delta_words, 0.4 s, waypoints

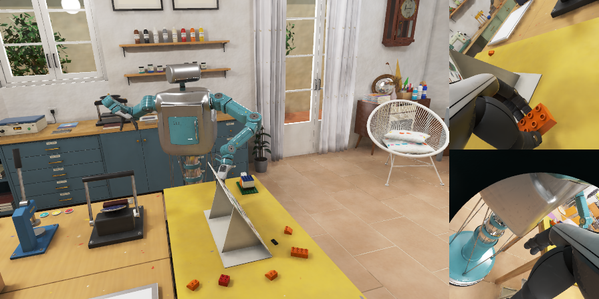R -688 465 1880, 0 100 -1, 99 0 -13, 96, tips 15 -12 123, 21 106 124, 4 106 125. L -48 694 1343, 1 100 -1, 28 1 96, 27, tips 15 -25 124, 22 -67 126, 4 -67 126. Base. Camera 756, -2 33 95, 100 5 0

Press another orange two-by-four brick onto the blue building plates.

R right 0t500500500i500500500 L right 79 up 40 away 76 ccw 15 close 15t501485497i500510498m500506498 B500500500
